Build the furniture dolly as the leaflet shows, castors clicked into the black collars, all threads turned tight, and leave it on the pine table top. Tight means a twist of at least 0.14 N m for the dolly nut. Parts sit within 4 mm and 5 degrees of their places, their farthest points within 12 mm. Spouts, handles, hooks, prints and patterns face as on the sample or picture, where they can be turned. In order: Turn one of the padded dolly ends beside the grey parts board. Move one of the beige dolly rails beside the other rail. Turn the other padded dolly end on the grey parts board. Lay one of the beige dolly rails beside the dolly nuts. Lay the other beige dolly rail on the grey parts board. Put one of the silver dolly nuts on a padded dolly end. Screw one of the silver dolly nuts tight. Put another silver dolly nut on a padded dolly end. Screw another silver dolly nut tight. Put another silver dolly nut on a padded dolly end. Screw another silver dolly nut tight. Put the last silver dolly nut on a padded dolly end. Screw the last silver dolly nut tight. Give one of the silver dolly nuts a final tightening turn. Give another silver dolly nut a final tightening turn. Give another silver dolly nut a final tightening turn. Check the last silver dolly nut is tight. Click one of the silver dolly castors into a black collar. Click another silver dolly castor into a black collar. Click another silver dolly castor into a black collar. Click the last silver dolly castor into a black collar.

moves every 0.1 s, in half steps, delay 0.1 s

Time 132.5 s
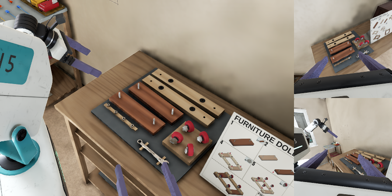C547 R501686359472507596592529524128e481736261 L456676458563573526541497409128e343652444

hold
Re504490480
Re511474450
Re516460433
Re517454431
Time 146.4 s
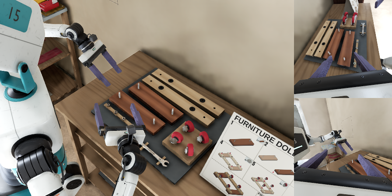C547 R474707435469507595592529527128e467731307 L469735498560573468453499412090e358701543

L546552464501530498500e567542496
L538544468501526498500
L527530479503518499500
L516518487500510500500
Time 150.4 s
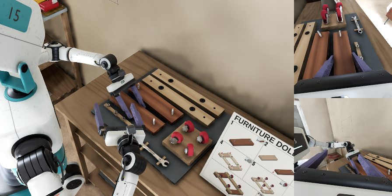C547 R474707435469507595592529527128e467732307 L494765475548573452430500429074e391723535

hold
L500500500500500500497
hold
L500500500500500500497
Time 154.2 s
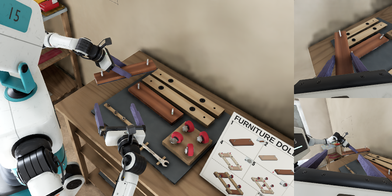C547 R474707435469507595592530527128e467732307 L480742522563573527540500408062e376710542

L480536546500466500500
L482542542500468500500
L484550537500472500500
L486556527500480500500
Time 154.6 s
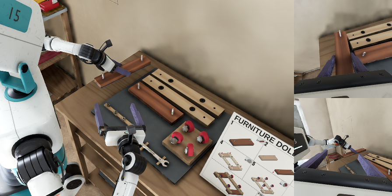C547 R474707435469507595592529527128e467732307 L476750532553573542562500422062e376714541

L490556518500486500500
L494550508
L497544501
L500530500
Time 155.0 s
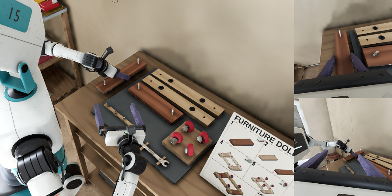C547 R474707435469507595592530527128e467732307 L474762537548573548571500430062e376719539

L500520500
L498512499
L498506499
hold
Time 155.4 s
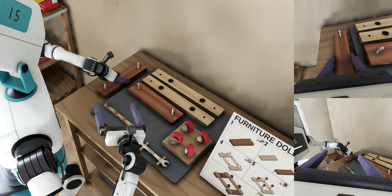C547 R474707435469507595592530527128e467732307 L474768537548573548571500429062e375720539

hold
L500500500500498500524
hold
L500500500500500500500
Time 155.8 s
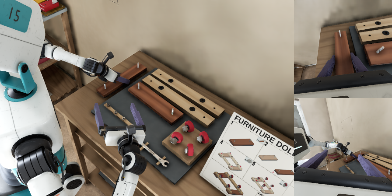C547 R474707435469507595592529527128e467732307 L474768537548573548571500430062e375721538

hold
hold
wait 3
L500494500
L500484500
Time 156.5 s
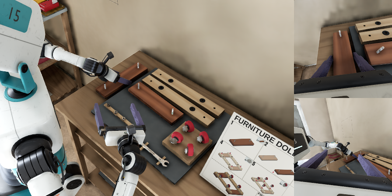C547 R474707435469507595592530527128e467732307 L474768537548573548571500430086e375721539

L500470500
L500458500
L500442500e509476508
L500428500e514472508
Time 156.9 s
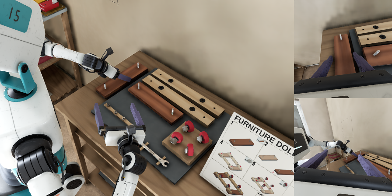C547 R474707435469507595592529527128e467732307 L474760537548573548571500430086e375719539

L500430500e515476506
L500438500e515480505
L500452500
L500468500
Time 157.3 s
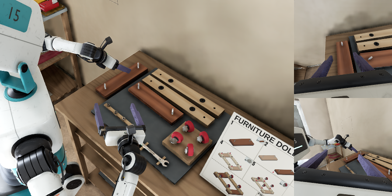C547 R474707435469507595592530527128e467732307 L474746537548573548571500430086e378713541

L500486500
hold
hold
B500500497
B500500486
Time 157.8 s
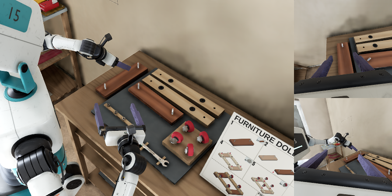C547 R474707435469507595592530527128e467732307 L474743537548573548571500430086e379712541

B500500472
R501500498 L503498499 B500500457
L503498497 B500500446
B500500437
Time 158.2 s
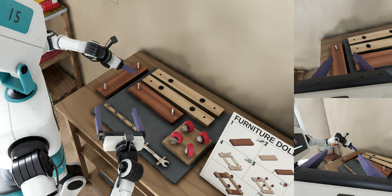C547 R476707428477507597593529520128e459732302 L484743530552573544565500424086e390712542

R501500498 B500500431
B500500428
B500500429
L500500500 B500500434
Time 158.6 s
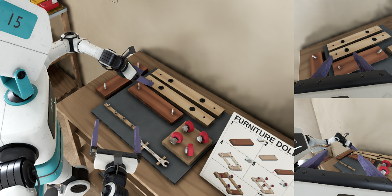C547 R478707409497507600596530501128e435731289 L507743507560573533548500413086e417712538

B500500442
R499500502 B500500452
B500500464
L499500502 B500500478
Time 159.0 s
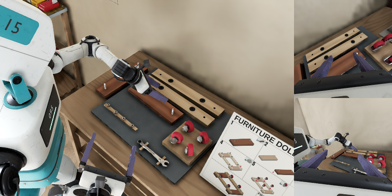C547 R477707393515507599594529483128e413731283 L523743484565573522532500405086e441712531

hold
R501500503 L498500504
hold
hold
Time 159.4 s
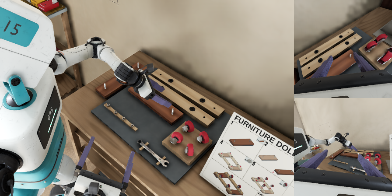C547 R476707390519507598593529480128e409732282 L526743479565573519528500404086e445712529

hold
L501500503500504500497
L503500508500508500496
L504500515500516500500
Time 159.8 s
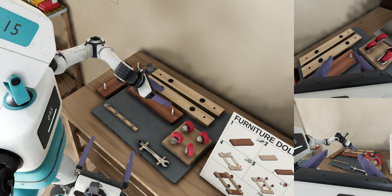C547 R477707390519507598593529480128e409732282 L526743480566573518527500404086e444712530

L505500519500522500500
L507500525500528500500
L508502527500534500497
L509502530500536500500
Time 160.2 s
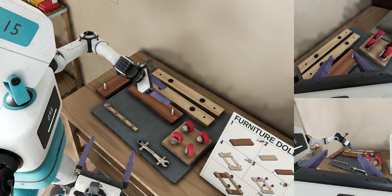C547 R477707390519507598593529480128e409732282 L527743484568573508512500401082e435708536

L507504529500536500497
L507504529500536500500
L507506529500536500497
L507508529500534500500
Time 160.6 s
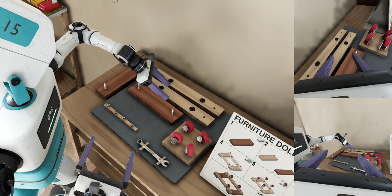C547 R477707390519507598593530480128e409732282 L529744490567574490484500401076e423700542

L506510531500534500497
L506510531500536500500
L506510531500536500497
L505512528500536500500
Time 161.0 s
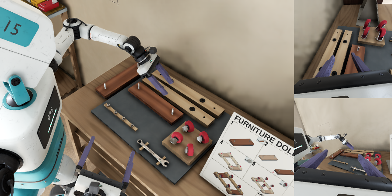C547 R477707390519507598593529480128e409732282 L530745497562573472459500409070e419696543

L503512528500536500497
L502512525500532500500
L502510520501526498500
L501510513501518498500
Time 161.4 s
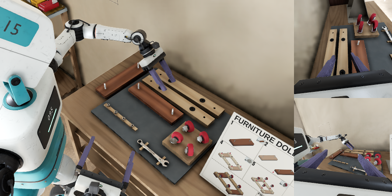C547 R477707390519507598593529480128e409732282 L531748503553573457438499422064e421699542

L500506509500512500500
hold
hold
hold
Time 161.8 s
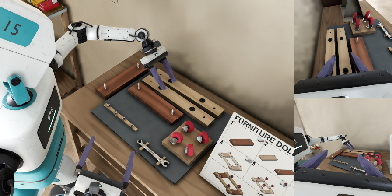C547 R477707390519507598593530480128e409732282 L532749506549573452430499428064e424701542

hold
hold
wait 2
L504504495
L511510490
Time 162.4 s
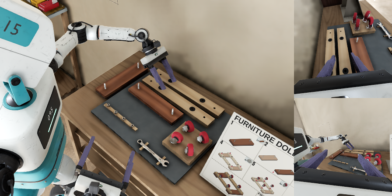C547 R477707390519507598593529480128e409732282 L532749506549573452430500428064e423701542

L522518479
L529524469
L532528466
L531530468
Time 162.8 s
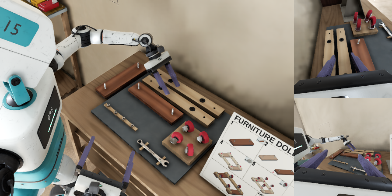C547 R477707390519507598593530480128e409732282 L537753500549573452430500428064e428704540

L525532474
L516534483
L508532492
L503530499
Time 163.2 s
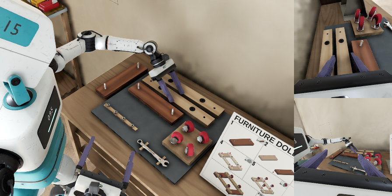C547 R477707390519507598593529480128e409732282 L541760495549573452430500428064e434709536

L500520500
L500512500
hold
hold
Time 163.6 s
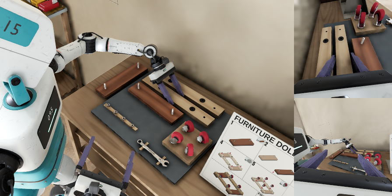C547 R477707390519507598593529480128e409732282 L542764495549573452430500428064e434711536

L500500500500500500492
hold
hold
hold
L500500500500500500492
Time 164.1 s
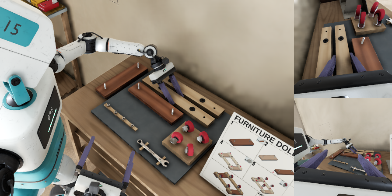C547 R477707390519507598593529480128e409732282 L542765495549573452430500428056e434711536

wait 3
L500500500500500500492
L501498503
L504498506
L509496510
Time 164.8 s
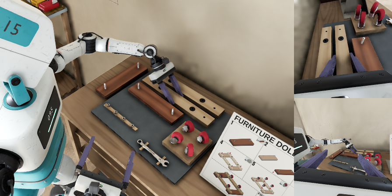C547 R477707390519507598593530480128e409732282 L542765496549573452430500428055e434711536

L514496513
L517494516
L520494520
L520490520501500498500
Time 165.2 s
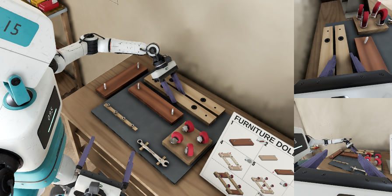C547 R477707390519507598593530480128e409732282 L544764498548573452430499429055e436712534

L515484515
L510472513
L513462515
L519454521
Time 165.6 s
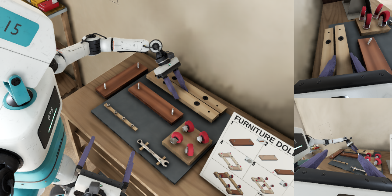C547 R477707390519507598593530480128e409732282 L547760502548573452430500429055e439711533

L528458530500498500500
L538466538500496500500
L542482540
L539500536
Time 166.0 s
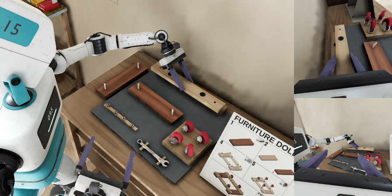C547 R477707390519507598593529480128e409732282 L554752509549573453431500428055e446709530

L526516526501498498500
L513524515
L506524507
L502520501
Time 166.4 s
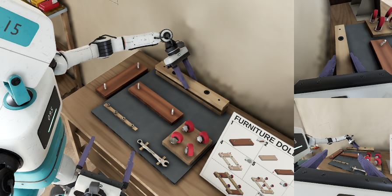C547 R477707390519507598593530480128e409732282 L559756514550573453431500427055e454708524

L498512499
L498504499
hold
hold
L500500500500500500510
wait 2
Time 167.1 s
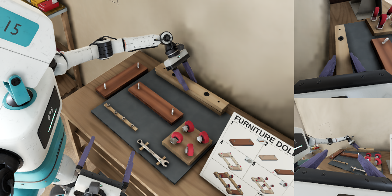C547 R477707390519507598593530480128e409732282 L559758514550573453431500427055e454709523

hold
hold
hold
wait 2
L500494500
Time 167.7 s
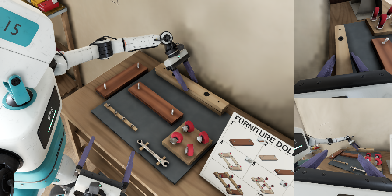C547 R477707390519507598593529480128e409732282 L559758514550573453431500427065e454709523

L497486501
L492474499
L482466496501500503527
L462462492503500503500
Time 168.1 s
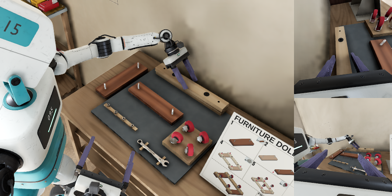C547 R477707390519507598593530480128e409732282 L558754513550573453432500427065e453708525

L442466488503502503500
L419476485504502506500
L402484479506504507500
L392490477506504507500
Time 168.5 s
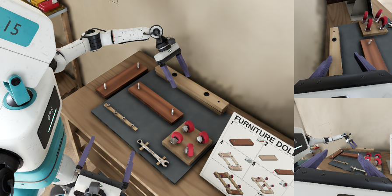C547 R477707390519507598593530480128e409732282 L544748511547577456431501427092e440706534

L390496476505504509500
L392500477505504509500
L394500478505504509500
L404502480506504507500
